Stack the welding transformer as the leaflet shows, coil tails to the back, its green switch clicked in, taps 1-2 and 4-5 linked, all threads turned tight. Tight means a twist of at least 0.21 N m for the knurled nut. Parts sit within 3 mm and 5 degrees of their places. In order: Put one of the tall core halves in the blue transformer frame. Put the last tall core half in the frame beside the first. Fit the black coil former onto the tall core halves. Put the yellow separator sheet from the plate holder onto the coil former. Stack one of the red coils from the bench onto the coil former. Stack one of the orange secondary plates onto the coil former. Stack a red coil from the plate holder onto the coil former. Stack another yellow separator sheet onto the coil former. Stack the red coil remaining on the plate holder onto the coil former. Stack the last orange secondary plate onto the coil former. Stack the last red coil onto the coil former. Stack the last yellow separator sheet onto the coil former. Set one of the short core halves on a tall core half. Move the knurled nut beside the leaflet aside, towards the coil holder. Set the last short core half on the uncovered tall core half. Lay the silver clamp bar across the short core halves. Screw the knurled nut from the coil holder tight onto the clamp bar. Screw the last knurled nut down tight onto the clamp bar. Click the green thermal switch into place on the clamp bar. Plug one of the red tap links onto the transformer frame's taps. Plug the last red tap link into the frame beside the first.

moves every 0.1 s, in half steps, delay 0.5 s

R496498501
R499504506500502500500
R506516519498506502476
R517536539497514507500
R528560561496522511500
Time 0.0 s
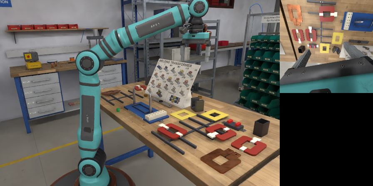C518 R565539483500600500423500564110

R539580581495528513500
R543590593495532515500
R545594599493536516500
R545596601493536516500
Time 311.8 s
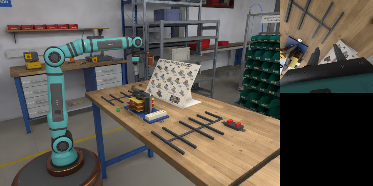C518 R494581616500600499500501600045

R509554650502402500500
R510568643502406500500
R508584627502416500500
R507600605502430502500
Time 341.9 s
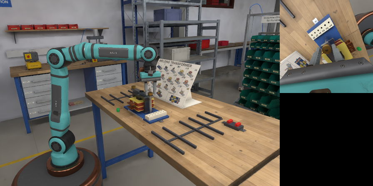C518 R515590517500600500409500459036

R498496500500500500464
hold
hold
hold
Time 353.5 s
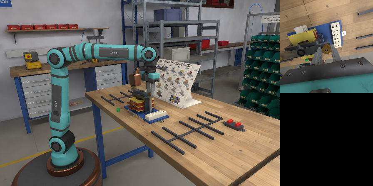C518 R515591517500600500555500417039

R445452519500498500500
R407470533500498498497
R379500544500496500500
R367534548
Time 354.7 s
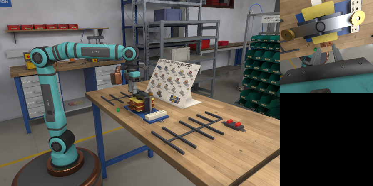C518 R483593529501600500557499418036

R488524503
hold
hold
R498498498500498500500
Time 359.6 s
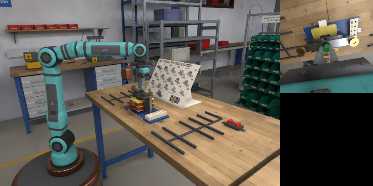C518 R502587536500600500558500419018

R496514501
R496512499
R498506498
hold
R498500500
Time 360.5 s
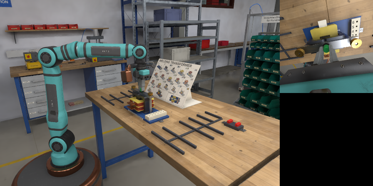C518 R502590536500600500557500418018

R498510500
R498514500
R498518500
R498518500
hold
R498510498
R498504498
R498498498
R498492498
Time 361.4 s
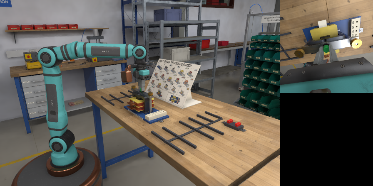C518 R502590537500600500557500418019

hold
hold
hold
R498492500500500500511
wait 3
R496484499
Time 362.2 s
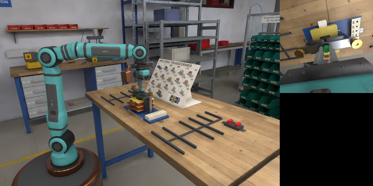C518 R502590537500600501557501418018

R496462499
R496442499
R498434500
R498444500
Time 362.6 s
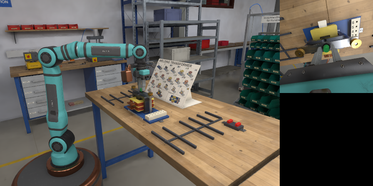C518 R502589537500600501557501418029

R498464500
hold
hold
hold
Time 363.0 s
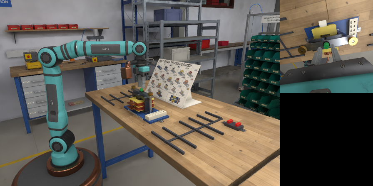C518 R502582536500600501557500418029

hold
B498494500
B496483500
B493471500
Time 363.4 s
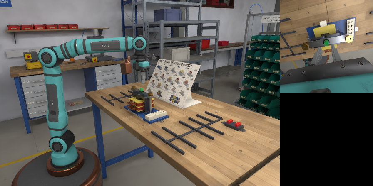C518 R502578537500600501557501418029

B490460500
B488450500
B486443500
B485438499
B484435499
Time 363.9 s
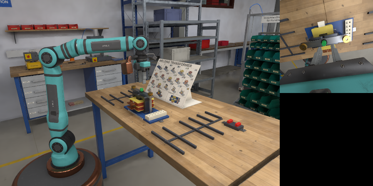C518 R505578531500600500557500418029

B484435500
B484438500
B485443499
B487450499
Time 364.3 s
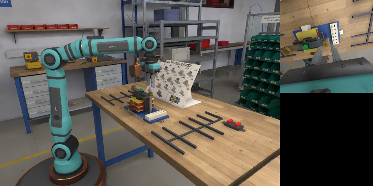C518 R519578512500600501557501418029

B490459500
B493469500
B496481500
hold
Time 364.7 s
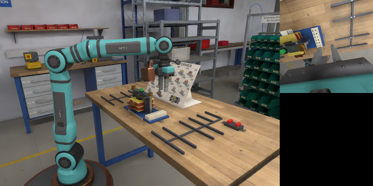C518 R534578489500600501557501418029

hold
hold
hold
R516504498500490500500
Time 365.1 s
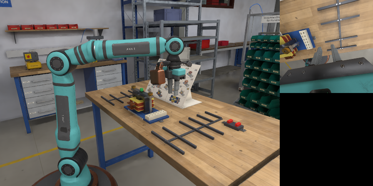C518 R542578477500600501557501418029

R535508502500478500518
R569520505500458500500
R599532504500440500500
R622538505500426498500
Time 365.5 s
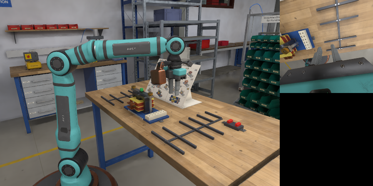C518 R542578477500600501557501418029

R635542507500418498500
R641542507500414498500
R643544507500414498500
R643546507500414498500
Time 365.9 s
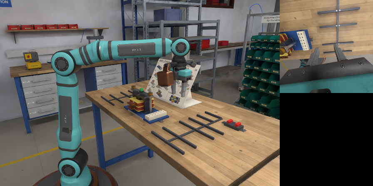C518 R552581478500600501573501431047

R641548507502414498500
R641552507502414498500
R637556508502416498500
R626562506500424498500
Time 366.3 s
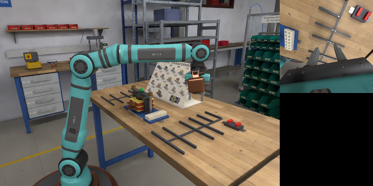C518 R575588479499600500597501474047

R610566506500434498500
R577562505500452498500
R546550504502472498500
R517528502502488498500
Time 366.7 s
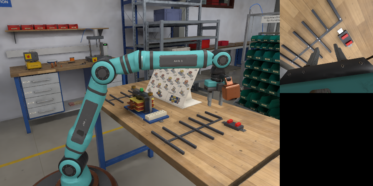C518 R600597480499600501597501525047

hold
hold
hold
hold
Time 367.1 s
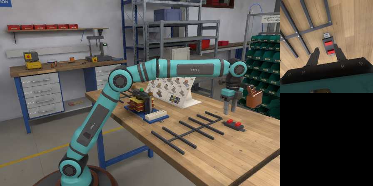C518 R616608481499600500584501554047

R498510500
R498524500
R498538500
R498542498
R498534498
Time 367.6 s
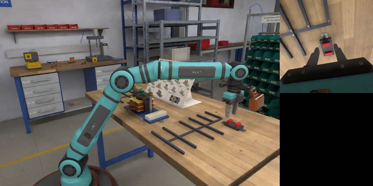C518 R616610481500600501583500555047

R498524498
hold
hold
R496498501
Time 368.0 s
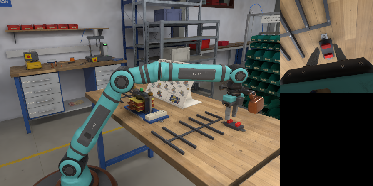C518 R616616481500600501583500555047

R496496501498500500460
R496496501498500500460
R498496500500500500460
hold
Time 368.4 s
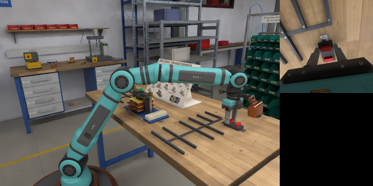C518 R616619481500600501583500555047

hold
R498490498
R498482500
R498476500
